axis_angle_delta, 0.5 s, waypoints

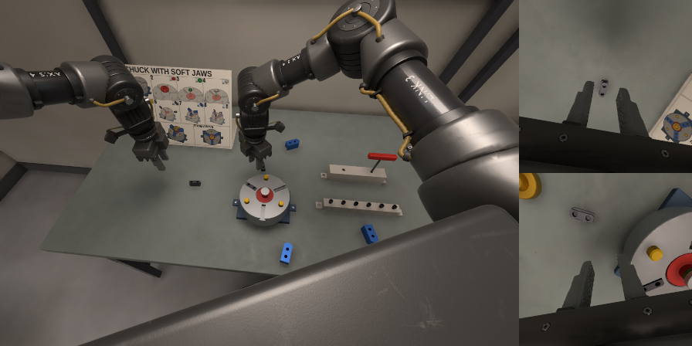R 547 -139 926, 0 0 -100, -94 -35 0, 32. L 602 151 972, 0 0 -100, 96 -29 0, 31. Base. Head -17 56. Camera 118 -21 1510, 54 -17 -82, -30 -95 0

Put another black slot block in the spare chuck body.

right position: 3.8 -3.6 -3.1; rotation: 0.00 0.00 1.00 52.3
left position: 0.0 0.0 0.0
base: 0.0 0.0 0.0
